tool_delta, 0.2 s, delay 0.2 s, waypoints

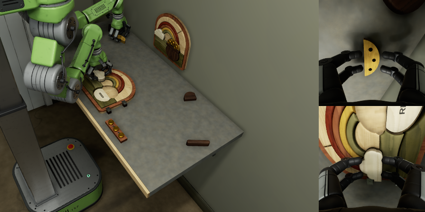R -202 952 1099, 8 100 5, -81 10 -58, 39, tips 18 -27 131, 18 27 130, -18 28 130, -18 -28 130. L -134 971 1480, 8 99 12, 57 -14 81, 38, tips 18 27 131, 18 -27 131, -18 -27 131, -18 27 131. Base. Camera 984, 8 72 69, 99 -10 0

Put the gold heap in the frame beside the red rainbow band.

R500500504500500499485t500508496i499491497m499489497r499512494 L500499504501500499488t501494500i500507500m500507500r500493500 B500500500
